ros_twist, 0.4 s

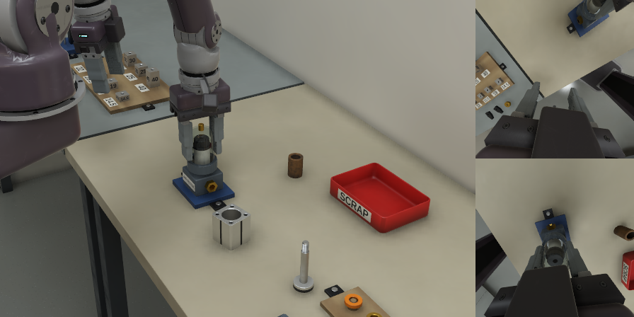R 461 -80 939, 0 0 -100, 90 -44 0, 45. L 429 116 1033, 14 -3 -99, -91 -40 -11, 58. Base. Camera -362 -850 1587, 66 55 -51, 64 -77 0

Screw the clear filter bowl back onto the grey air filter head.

right_twist: {linear: {x: 0.001, y: 0.000, z: 0.000}, angular: {x: 0.01, y: 0.01, z: -1.97}}
right_gripper: {position: 0.035}
left_twist: {linear: {x: 0.000, y: 0.000, z: 0.000}, angular: {x: 0.00, y: 0.00, z: 0.00}}
left_gripper: {position: 0.058}
cmd_vel: {linear: {x: 0.000, y: 0.000}, angular: {z: 0.000}}
